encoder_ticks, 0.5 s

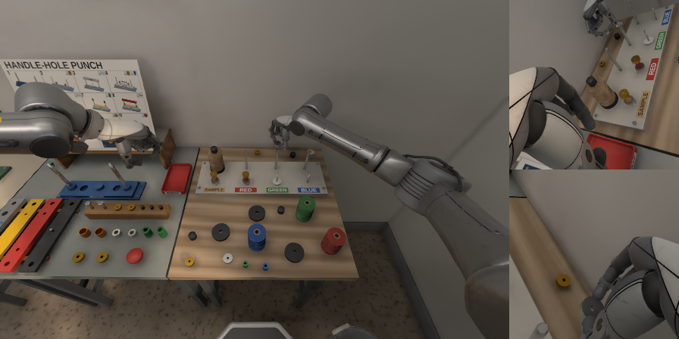R joints 55 33 -52 81 56 -55 21, 768 -90 93, -5 11 -99, 84 54 2, 11, tips 17 32 122, 18 70 124, 7 48 68, -11 47 60. L joints 84 92 -97 131 79 -30 17, 548 299 223, 0 0 -100, -70 71 0, 12, tips 16 -31 122, 18 -71 123, 7 -47 80, -11 -43 71. Torso joints 752. Base. Head 0 48. Camera 135 1 649, 67 0 -75, 0 -100 0
2671,2429,1453,2969,2687,1423,2282,11,17,32,122,18,70,124,7,48,68,-11,47,60,3003,3092,939,3540,2943,1703,2245,12,16,-31,122,18,-71,123,7,-47,80,-11,-43,71,752,0,0,2048,2047,2594

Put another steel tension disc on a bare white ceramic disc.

2635,2516,1477,3254,2604,1275,2515,0,17,37,121,19,65,121,7,48,68,-11,46,61,3003,3091,939,3539,2942,1703,2245,13,16,-31,122,18,-71,123,6,-47,80,-11,-43,71,752,0,0,2048,2047,2594
